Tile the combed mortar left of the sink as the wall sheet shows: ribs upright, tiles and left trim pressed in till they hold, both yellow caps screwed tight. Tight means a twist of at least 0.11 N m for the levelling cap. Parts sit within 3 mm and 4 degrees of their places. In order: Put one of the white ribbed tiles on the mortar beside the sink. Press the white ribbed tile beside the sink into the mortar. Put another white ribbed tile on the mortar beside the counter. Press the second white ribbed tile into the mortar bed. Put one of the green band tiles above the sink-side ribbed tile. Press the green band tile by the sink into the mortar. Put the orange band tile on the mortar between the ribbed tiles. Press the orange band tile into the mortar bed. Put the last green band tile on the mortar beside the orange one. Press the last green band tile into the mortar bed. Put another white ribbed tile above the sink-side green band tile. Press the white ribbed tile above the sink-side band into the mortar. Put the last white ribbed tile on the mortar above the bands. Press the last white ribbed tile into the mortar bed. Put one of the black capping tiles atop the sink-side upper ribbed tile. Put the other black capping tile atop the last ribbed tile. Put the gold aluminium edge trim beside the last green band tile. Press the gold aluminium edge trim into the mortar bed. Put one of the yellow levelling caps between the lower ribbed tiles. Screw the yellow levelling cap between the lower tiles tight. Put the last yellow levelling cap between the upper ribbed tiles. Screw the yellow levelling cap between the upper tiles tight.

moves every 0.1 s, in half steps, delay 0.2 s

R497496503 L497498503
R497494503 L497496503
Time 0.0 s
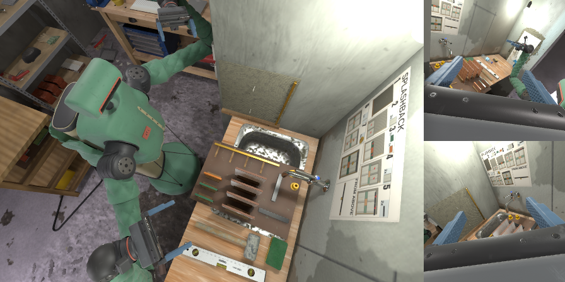C567 R465639247590507544543514411110e393750182 L459622406527507404406479472110e477725513

R497488503e500492500 L497488503e500500496
R497478503e501484502 L497480503e500490496
R496470502e501474502 L496472502e500482496
R496462502e498468501 L496464502e501474497
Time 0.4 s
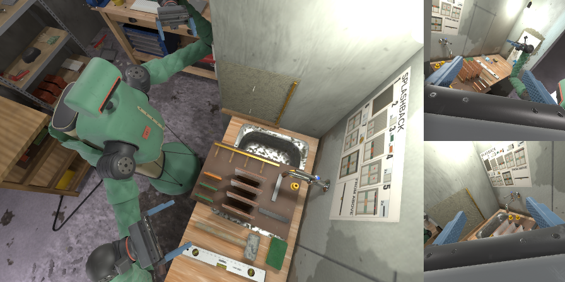C567 R465637247590507544543514411110e393749182 L459620406527507404406479472110e477724513

R497454503e499456498 L497454503e501464497
R497446503e498448494 L495446504e503456497
R497446503e498448494 L497448503e503458497
R497450503e499454498 L497452503e501464497
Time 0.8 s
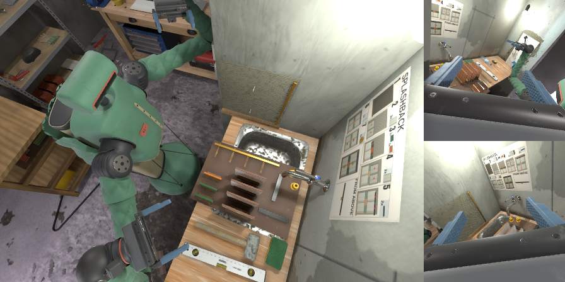C567 R465629247590507544543514411110e393742182 L459611406527507404406479472110e477716513

R497454503e500458500 L497456503e501466497
R497458503e501462502 L497458503e500468496
R497458503e501464502 L497458503e500470496
R497454503e500460500 L497454503e501466497
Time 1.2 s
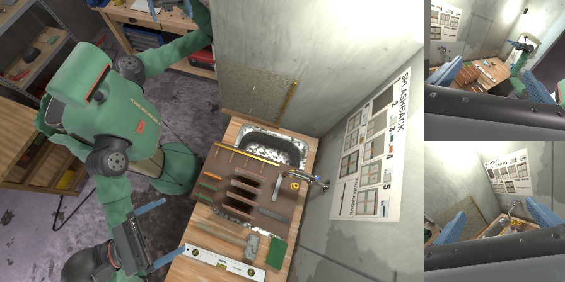C567 R465618247590507544543514411110e392731181 L459601406527507404406479472110e477705513

R497456503e500460500 L497458503e501468497
R496460502e500464500 L497462503e500472496
R496460502e498464501 L497462503e500472496
R497456503e498460501 L497456503e501466497
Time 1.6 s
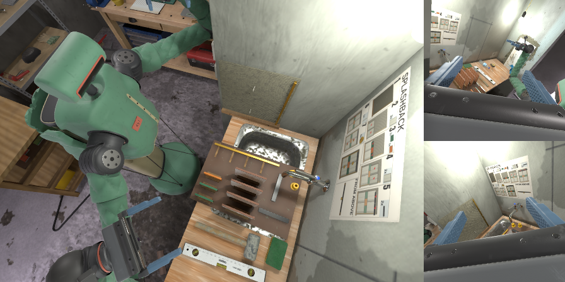C567 R465610247590507544543514411110e392722181 L459593406527507404406479472110e477696513

R497458503e501462502 L497458503e500468496
R497456503e500460500 L497456503e500468496
R497452503e500456500 L497454503e501466497
R497452503e500456500 L497454503e501466497
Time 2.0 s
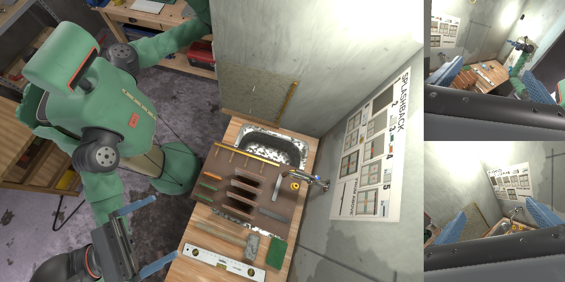C567 R465601247590507544543514411110e392714181 L459584406527507404406479472110e477688513

R497454503e500458500 L495456504e500466496
R497456503e500460500 L495458504e500468496
R497456503e500460500 L497458503e500468496
R497456503e500460500 L497456503e502466495
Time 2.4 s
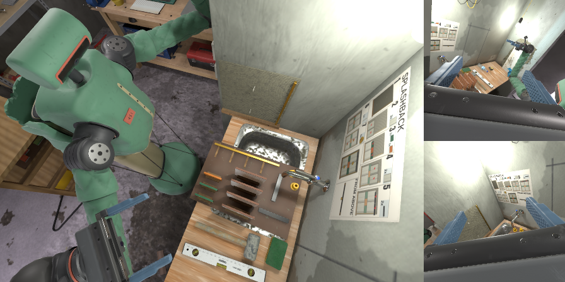C567 R465591247590507544543514411110e392704181 L459574406527507404406479472110e477678513

R497456503e500460500 L497456503e502468495
R497458503e500462500 L497458503e500470496
R495456504e498462501 L497458503e501470497
R495458504e499462503 L497460503e498470496
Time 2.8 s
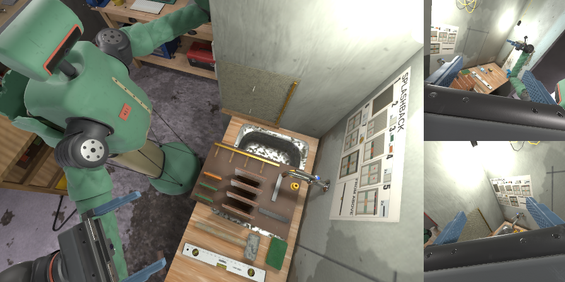C567 R465582247590507544543514411110e392695181 L459565406527507404406479472110e477669513

R497464503e502472506 L495466504e498478496
R497472503e502478506 L495472504e498484496
R497482503e499488503 L497484503e500494496
hold
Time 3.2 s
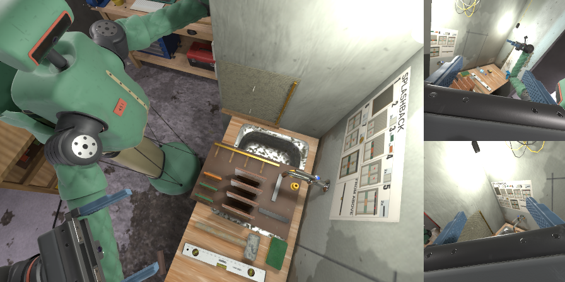C567 R465575247590507544543514411110e393687182 L459557406527507404406479472110e477661513

hold
hold
hold
L495496504
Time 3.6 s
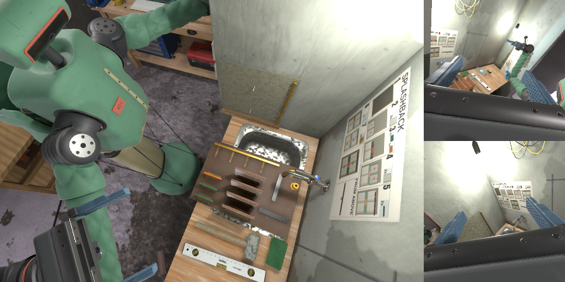C567 R465574247590507544543514411110e393685182 L459556406527507404406479472110e476659513

hold
B495496503
B486488507
B476480512
B468473517
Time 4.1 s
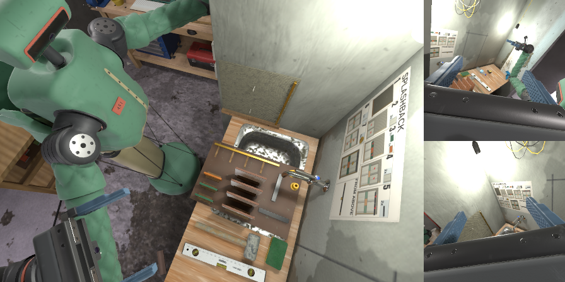C567 R466574247589507544543514411110e392685182 L459556406527507404406479472110e475659513

B460467520
B456463522
B453459524
B452459525
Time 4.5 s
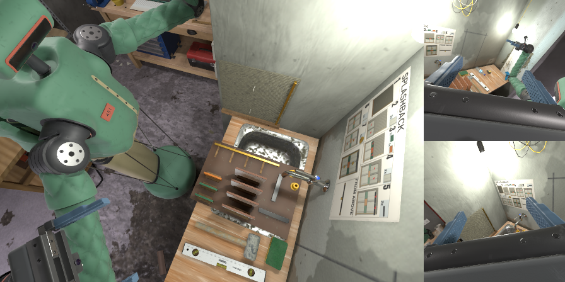C567 R456573242587507548547514413110e387686173 L441556401532507406408479467110e454657508

B454461524
B458464522
B463469519
B471476515
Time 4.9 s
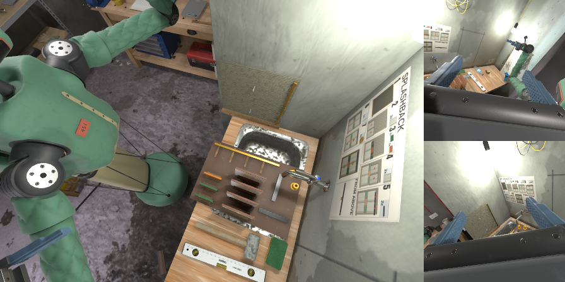C567 R444573232584507555553514417110e380685160 L417556389539507408411479460110e422659498

B480483510
B490491505
hold
hold
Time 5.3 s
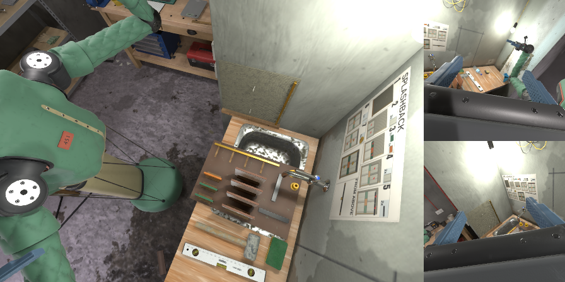C567 R436573226581507558557514419110e376684150 L403556382543507410412480456110e402660491

hold
hold
hold
hold
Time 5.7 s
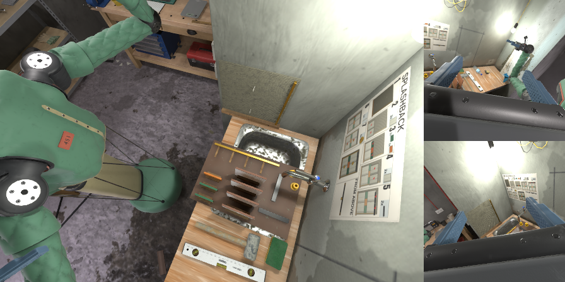C567 R438574228581508559557514419110e376685150 L404557383543507410413479456110e401660490

hold
hold
hold
R476474525509476496460 L516516497483510520460
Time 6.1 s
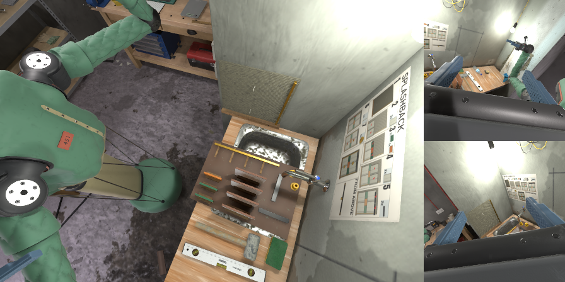C567 R436573226581507559557514419110e376685150 L402556381543507410413480456110e401659491

R449450544518452492460 L529532487466522538460
R441442551522442491460 L540540483459526546460
R441438551524440490460 L543538484460526548460
R439434550529440492470 L543538488460526548460e500628424
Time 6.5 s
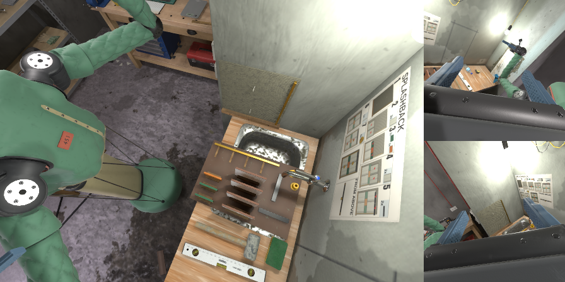C567 R431569231570501572571517431091e381686152 L406560380536502407414462467097e403670486

R439432550533440495500 L542538491460524548460e493628418
R448432551537444500500 L544540492460524548460e483622420
R458430555542448506500 L550542494460524548470e474618420
R481438567545456518500 L555544496460524548500e467612418
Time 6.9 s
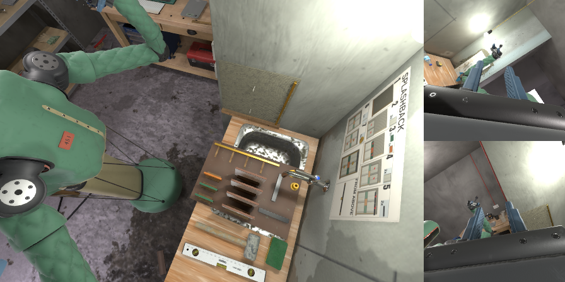C567 R420556241532481593593523472040e396687161 L417569377520481404431427500030e403696471

R506446580544462527500 L558546499460524550500e461606414
R528468586538474532500 L560550498460522550500e455600415
R545488590530484535500 L563554499460522550500e450594415
R552510586521494534500 L561556500461522547500
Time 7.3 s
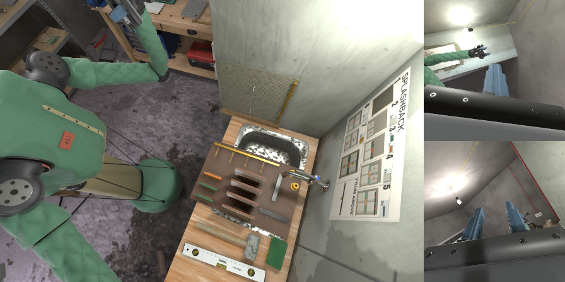C567 R417543255506454588592537513040e410687171 L429579376514458410465413535000e396720454

R552522580513500531500e453450442 L561556500462520544500
R536522559505502522500e465452454 L544542501473514533500
R521516539501502513500 L526526504483508520500
R515512530499502509500 L519518505487504514500
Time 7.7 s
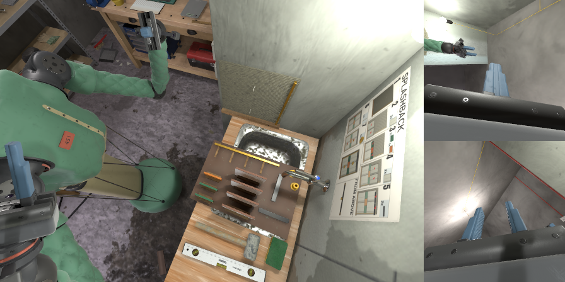C567 R428544273514442580579555527040e404679162 L444592375518439423504423563000e385739437

R514510529499502509500 L519518505488504514500
R513510525499502509500 L517518504490506513500
R510510528499502509500 L514516503488506514500
R510510528499502507500 L514516503488504512500
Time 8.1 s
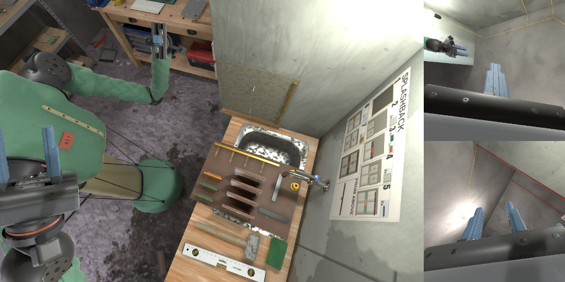C567 R433547280519443580574561527040e395667152 L450597375523433430517432571000e379744432

R508508525499502507500e459412470 L514516503489504511500e488516468
R510512524497502508500 L517518504490504513500
R512512523497504508500 L519520505490504513500
R513512525499504507500 L519520503489506511500
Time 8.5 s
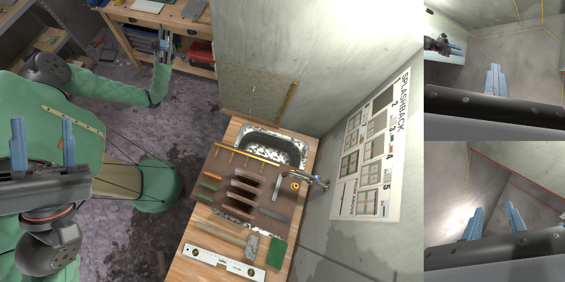C567 R436550284523444579571566526040e381644141 L454601375527429435526440576000e376748427

R512510523499504507500 L514518503489506511500
R509512522497502508500 L514518503489504511500
R507512521496502506500 L512518503489504511500
R508512523498504505500e518494507 L512516503488504512500e494506487
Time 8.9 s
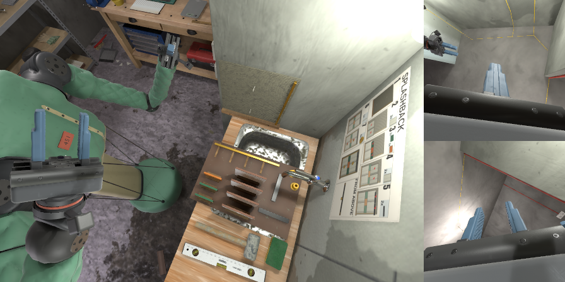C567 R440554288528446579568570523040e379634139 L458606375531427439534449579000e372750424

R514518527497504508500e524490509 L519522503487504514500e486514473
R522530536495506513500e526482511 L532540504481508521500e493506475
R529540542494508516500e532478513 L538552503474510526500e469522459
R533550547490510517500e537480515 L543560503471510530500e462522453
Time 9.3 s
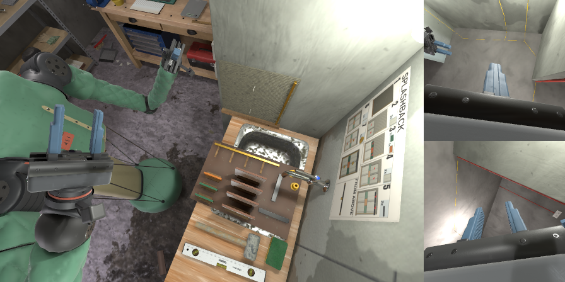C567 R443558292533449580564574520040e381630140 L462611375536425445541460582000e369753420

R537562552486512519500e543478519 L548572501467510534500e457520455
R539580555483514522500e544472522 L556588500461512541500e456522462
R541588556480516524500 L556596500459512541500e458520468
R542592552477516523500 L556600500458510540500e460516478
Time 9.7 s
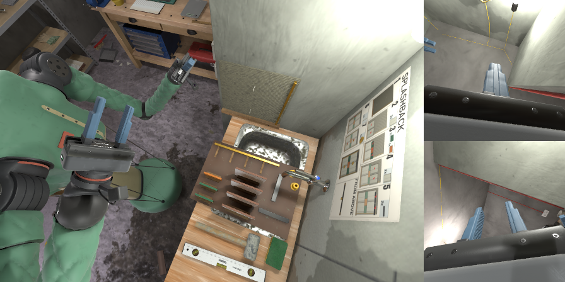C567 R451569302544460580555582511040e388625143 L473625375549424458554489583000e360758413

R539594546476516521500 L552602500460508539500e466512486
R539596540476518519500 L547600497461506536500e470508491
R538598532473518518500 L541602495461504536500e474506489
R537600526473518518500 L539606494461504536500e477506486
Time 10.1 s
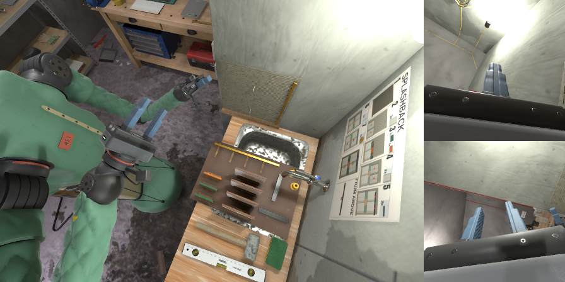C567 R461590313558481579541591491040e398617149 L486647375569432476557532575000e350762407

R535600522470518517500 L534606492463502535500e479508476
R536604517468518518500 L533608490462500534500e482508468
R533602512468518516500 L529610492462498534500e482506458
R534604507467518514500 L522610491464496533500e481506450
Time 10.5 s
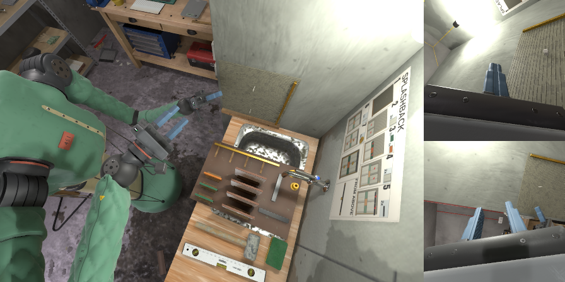C567 R470613318570505572527591468040e408611156 L495671373585448492546566559000e343764403

R534604503465518515500 L517612488464494533500
R534606498465520515500 L513614486464494533500
R536602493462520514500 L511612485464492533500e486502436
R537600491461520515500 L509612485466492532500
